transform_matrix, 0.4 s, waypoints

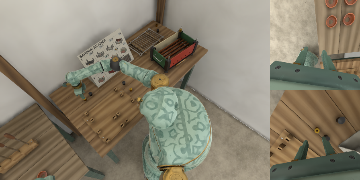R 618 -344 899, -1 1 -100, 19 -98 -2, 44. L 627 254 996, 0 0 -100, 40 -91 0, 44. Base. Camera 221 259 1912, 1 -52 -85, -100 4 -4
right matrix: 0.982 0.187 -0.009 0.618 0.187 -0.982 0.015 -0.344 -0.006 -0.016 -1.000 0.899; gripper: 0.044
left matrix: 0.914 0.405 0.004 0.627 0.405 -0.914 0.001 0.254 0.004 0.001 -1.000 0.996; gripper: 0.044
base: 0.000 0.000 0.000

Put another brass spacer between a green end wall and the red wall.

right matrix: 0.972 0.236 0.007 0.630 0.236 -0.972 0.005 -0.351 0.008 -0.003 -1.000 0.885
left matrix: 0.914 0.405 0.004 0.627 0.405 -0.914 -0.001 0.254 0.003 0.003 -1.000 0.996
